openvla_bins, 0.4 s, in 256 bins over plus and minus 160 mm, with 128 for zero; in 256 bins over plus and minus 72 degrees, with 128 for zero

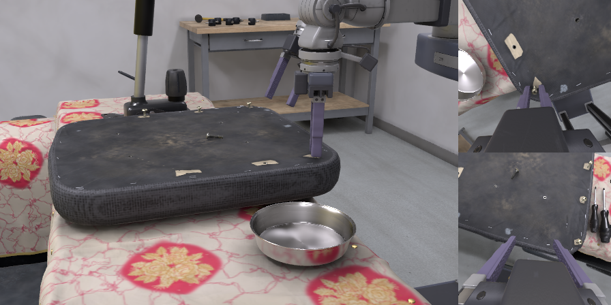R 117 -126 1180, -41 91 8, -47 -28 84, 80. L 153 -9 920, 1 95 32, 6 -32 95, 17. Camera 378, -1 -95 -32

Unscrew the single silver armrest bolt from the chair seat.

128 128 128 128 128 128 255 128 128 128 129 209 155 55
